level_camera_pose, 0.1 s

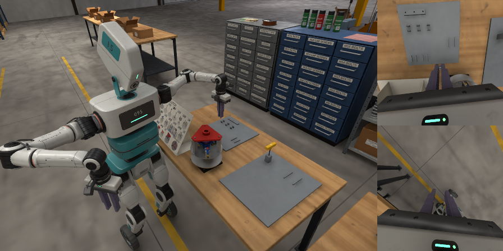R -343 761 563, 0 100 0, -96 0 27, 30. L 180 790 1287, 3 100 0, 62 -1 -78, 8. Base. Camera 1789, -3 56 83, 100 5 0
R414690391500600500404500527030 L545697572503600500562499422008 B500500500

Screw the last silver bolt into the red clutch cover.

L536690561501600500580500440000
